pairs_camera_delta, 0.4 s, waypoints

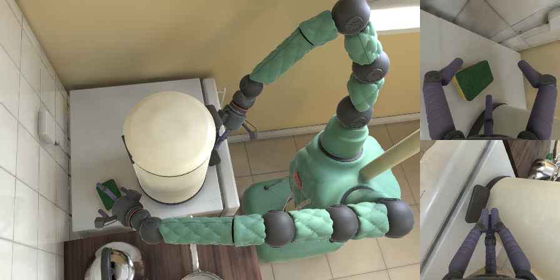R 20 19 1237, -47 79 39, 10 49 -87, 6. L -339 178 1159, -72 -33 61, -28 -67 -69, 102. Camera 1236, 8 -39 -92

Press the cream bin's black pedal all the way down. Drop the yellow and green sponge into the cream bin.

R: position x=-10 y=+12 z=+19 rotation rx=+0.0 ry=-0.1 rz=+0.1 grip=+2 | L: position x=-6 y=+12 z=+37 rotation rx=+0.1 ry=-0.2 rz=-0.1
